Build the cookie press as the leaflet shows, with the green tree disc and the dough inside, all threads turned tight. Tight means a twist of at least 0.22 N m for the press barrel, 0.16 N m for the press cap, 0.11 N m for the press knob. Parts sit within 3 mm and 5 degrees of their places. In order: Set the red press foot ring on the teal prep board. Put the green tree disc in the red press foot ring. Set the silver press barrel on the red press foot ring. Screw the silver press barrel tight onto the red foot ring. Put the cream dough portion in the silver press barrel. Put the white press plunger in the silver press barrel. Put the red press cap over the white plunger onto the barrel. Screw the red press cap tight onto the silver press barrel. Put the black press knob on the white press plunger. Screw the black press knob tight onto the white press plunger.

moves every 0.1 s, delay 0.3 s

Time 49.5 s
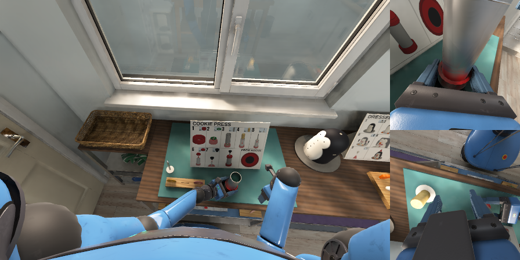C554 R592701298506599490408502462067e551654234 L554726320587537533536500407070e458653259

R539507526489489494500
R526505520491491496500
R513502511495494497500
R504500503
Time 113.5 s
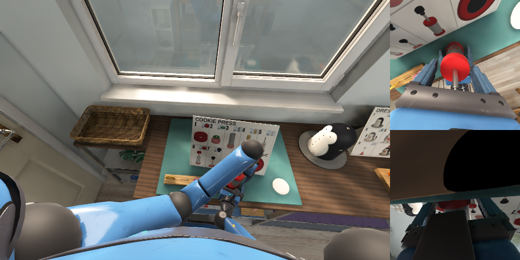C554 R552714322538538584409500541094e572649219 L551683319501600500573499432079e486641276

L500499500
R500495499e500495500 L500494500e501495500
R500487499e500487500 L500486500e501486500
R500480500e500481500 L500479500e501480500
R500475500e501479499 L500476500e501479501
R500475500e501479499 L500476500e501479501
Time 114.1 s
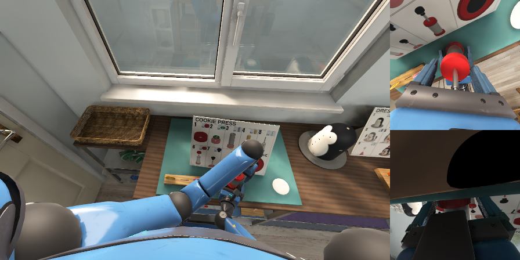C554 R552713322538538585409500541094e572648219 L551683319501600500573499431079e486640276

R499478500e501479500 L500478499e501479500
R499482500e499480502 L500483499e500480500
R500490500e498485503 L500490500e499485499
hold
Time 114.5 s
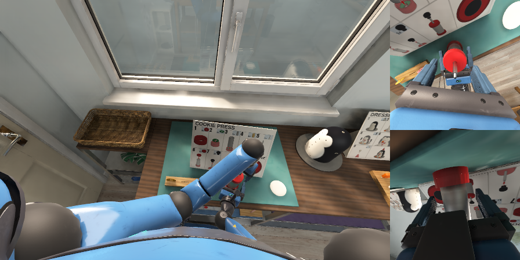C554 R552712322538538584409500541094e573648219 L551682319501600500573499431079e486640276

L499500500
hold
hold
R500497499 L502499501
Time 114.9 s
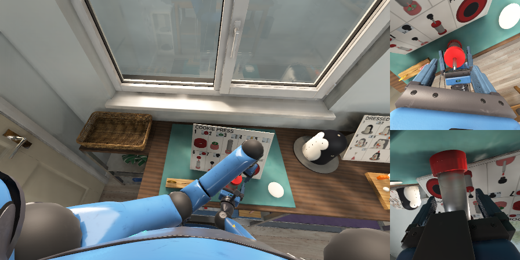C554 R552714322538538585409500541094e572650219 L551683319501600500573499431079e486641276

R498483496 L511499508
R496467492 L521500516
R497454488 L531499522500500501500
R500445486 L536499526
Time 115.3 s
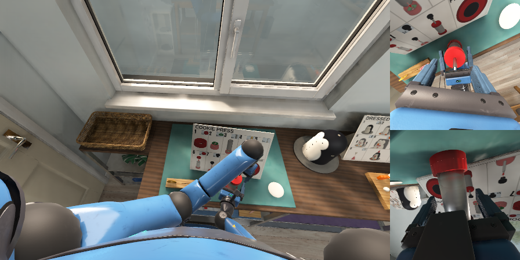C554 R552712321538538584409500541094e574649218 L552683320501600500573499431079e488640277

R505441487 L532499523
R512442488501500499500 L523499517
R523447490 L511498508
R532455494 L502498502
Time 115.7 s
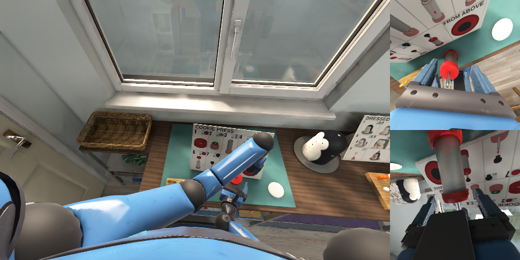C554 R551691316538538584409500541094e584644212 L565683330499600499573500431079e501626286

R533472498
R530490501
R519498502
R507499501
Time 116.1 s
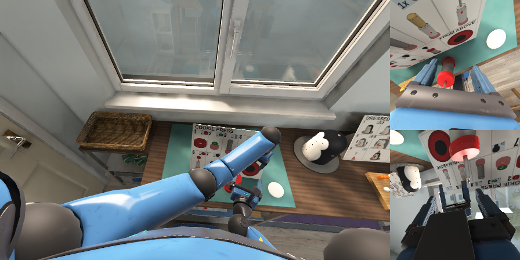C554 R562670312538538585409500541094e582636195 L570683333500600499573500431079e504622288

R502500501
hold
hold
B499499501
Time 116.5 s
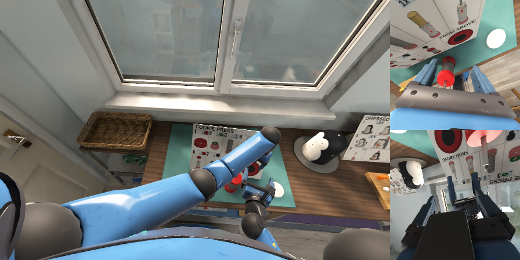C554 R569668313538537585409500541094e573635189 L570683333500600500573500431079e504623288

B498496503
B497492505
B496488507
B494485509
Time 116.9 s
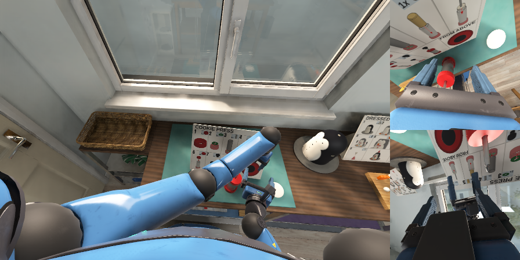C554 R569669313538537585409500541094e574635189 L570683333500600500573500431079e504623288

B493482511
L501500499 B492479513
B491476514
B489473516
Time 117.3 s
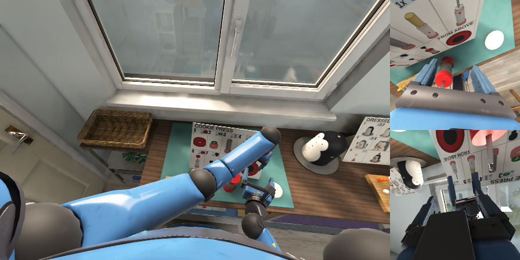C554 R569669313538537585409500541094e575635188 L570683333500600500573500431079e505623287

B488470518
B488468520
B488466521
B486463522
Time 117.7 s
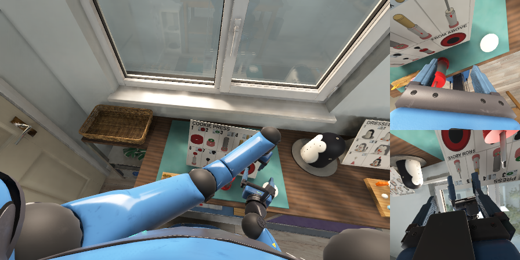C554 R569668313538537585409500541094e576635188 L570683333500600500573500431079e506623287

B485461523
B485460525
B485459525
R500500500 B484458526
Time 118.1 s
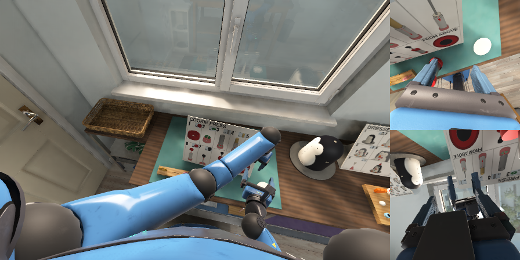C554 R569669313538537585409500541094e576635188 L570683333500600500573500431079e506623287

B484457526
B484456526
B484456527
B484457527
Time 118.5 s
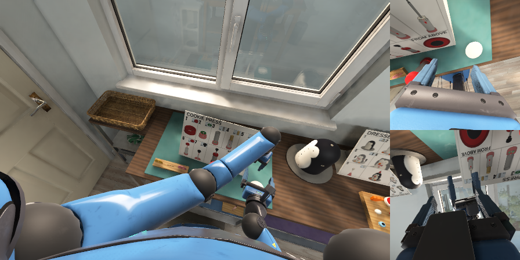C554 R569669313538537585409500541094e576635189 L570683333500600500573500431079e506623287

B484457526
B484457525
B485458525
B485460525
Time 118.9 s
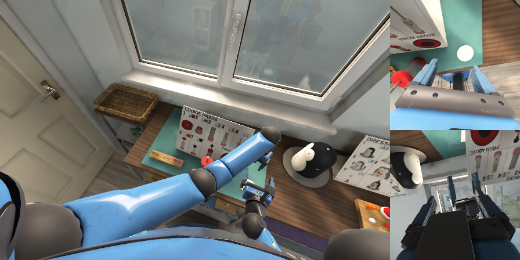C554 R569669313538537585409500541094e576635189 L570683333500600500573500431079e505623287

B485462524
B486464522
B487466521
B488467520
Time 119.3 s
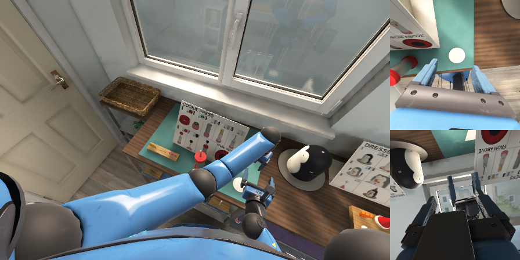C554 R569669313538537585409500541094e575635189 L570683333500600500573500431079e505623287

B489470518
B490473516
B490476515
B492479513
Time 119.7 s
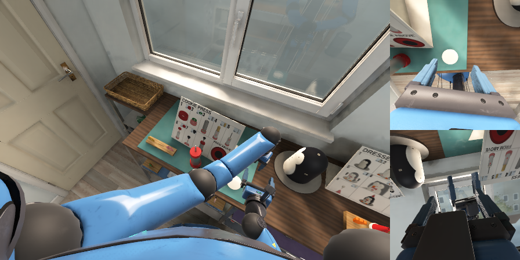C554 R569669313538537585409500541094e575635189 L570683333500600500573500431079e505623288

B493482511
B494485509
B495488507
B497492505
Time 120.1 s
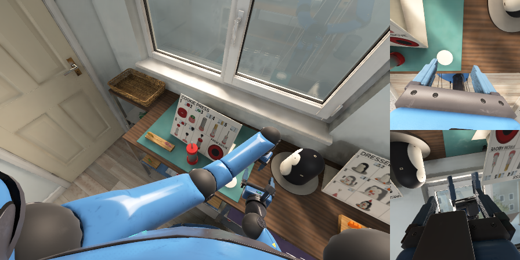C554 R569669313538537585409500541094e574635189 L570683333500600500573500431079e504623288

B499496503
hold
hold
hold
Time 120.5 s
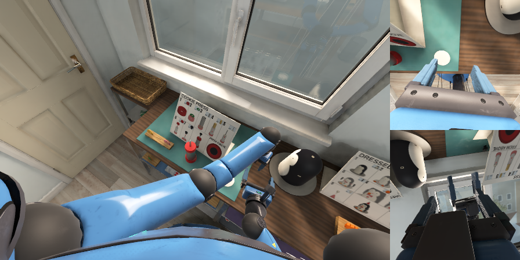C554 R569669313538537585409500541094e573635189 L570683333500600500573500431079e503623289

hold
hold
R501500499500500500466 L500499501502485500500
L498498503504469499500
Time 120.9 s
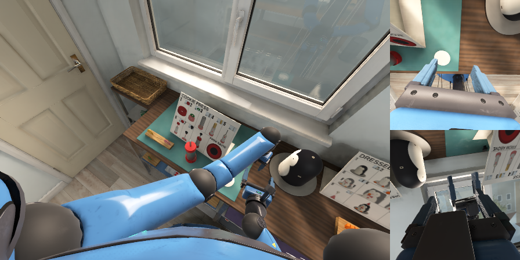C554 R569669313538537585409500541094e574635189 L570683333500600500573500431079e504623288

L494496506506457498500
L491494509507450497500
L489492510507447495500
L488490510507446493500
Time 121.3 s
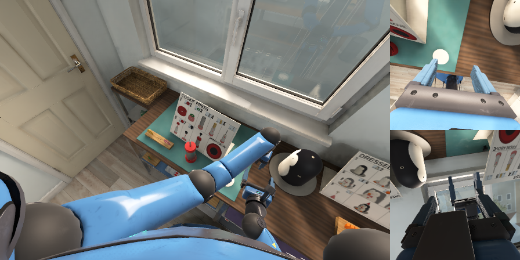C554 R569669313538537585409500541084e573635189 L569683334500600504591501458079e502625287

L486488510507446492500
L485487510506447491500
L485486509506447489500
L484485509507447487500
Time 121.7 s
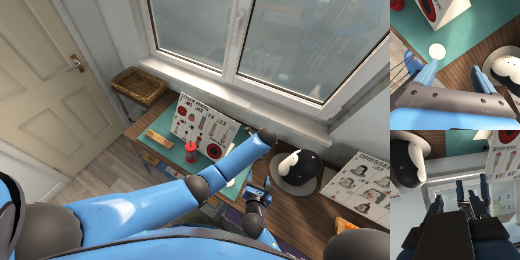C554 R569669313538537585409500541060e573635189 L564679338501599516592493537079e497630284

L483483509506448486500
L482482508506449485500
L482481507506449483500
L482481506506449481500
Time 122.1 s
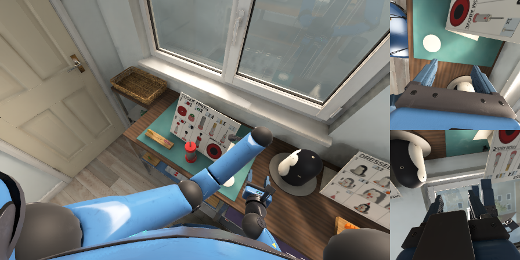C554 R569669313538537585409500541060e573635189 L557672343502596527533474591079e492635282

L482480505506450480500
L481479504505451479500
L481477504505452477500
R499499502500500502500 L481477503505452476500
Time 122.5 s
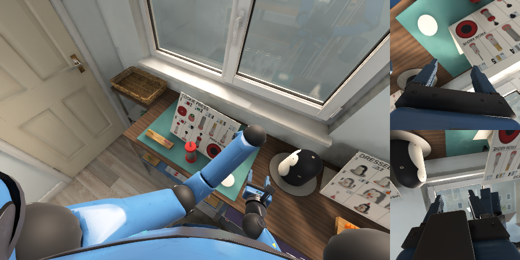C554 R569669313538537585409500541060e573635189 L549663346503593538452468582079e487639279

R498497509502501512500 L481477502505453475500
R497494517503503523500 L481476501505454474500
R496489528503504527500 L482477500505457474500
R495484538503504528500 L483479500504461475500
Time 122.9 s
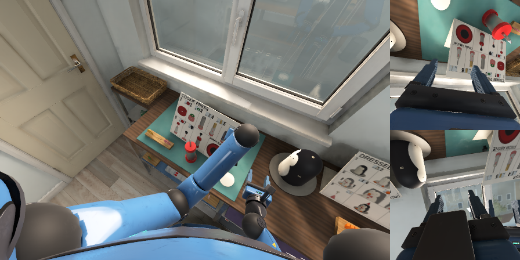C554 R569669314537538585409497541060e569636189 L541653347504588548403492523079e483642277

R494483545502504529500 L483478500504462474500
R493483551501505530500 L483476499505459471500
R493484553499506531500 L482475498505458468500
R493485553498506530500 L482474497505459466500
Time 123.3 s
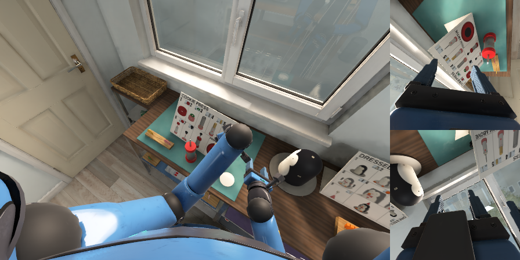C554 R568663328525546585421458546060e555645202 L533643347505582557413532462079e480644276

R493486554497507529500 L482474495505460465500
R492487554496508528500 L483474494504460464500
R492488554495508528500 L484475494504461463500
R493489554494509528500 L485476495505463462500
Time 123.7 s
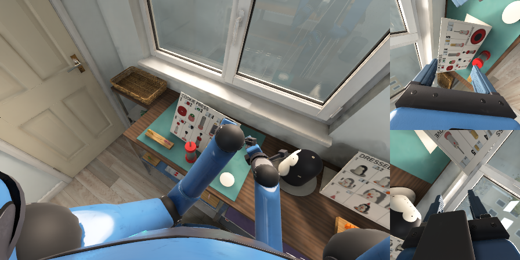C554 R564656352509555583453429552060e553654233 L524631346506575566477565428079e477645273

R494491554493509528500 L487480495504469467500
R493494554492510528500 L491485496502477475500
R493496554491511527500 L495491497502486484500
R493497554489511527500 L498497499501494494500
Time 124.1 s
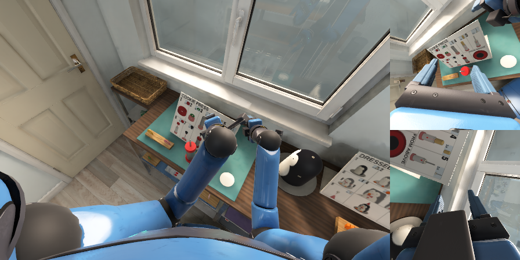C554 R561651376494562578494422562060e557651264 L518620343506567574554560441079e477646272

R492500553488512528500
R492503552487513528500
R493505546486512526500
R494506538486511523500
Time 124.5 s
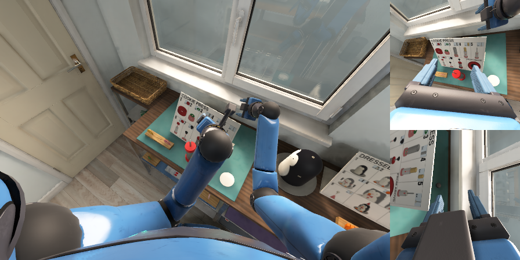C554 R558650401478567570536439570060e561640290 L516617342506564576575548454079e477646272

R495508533486511521500
R496509525486511519500
R496510517487509516500
R498508509492506510500
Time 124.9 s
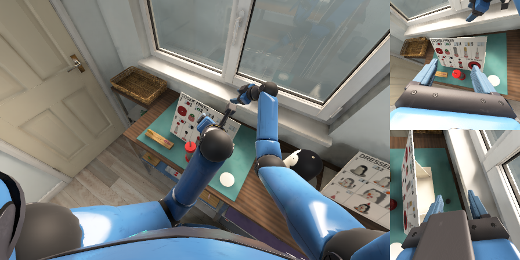C554 R555652421463570561567475570060e565622309 L516617342506564576574548454079e477646271

R500504503
hold
R500500499500500500500
hold
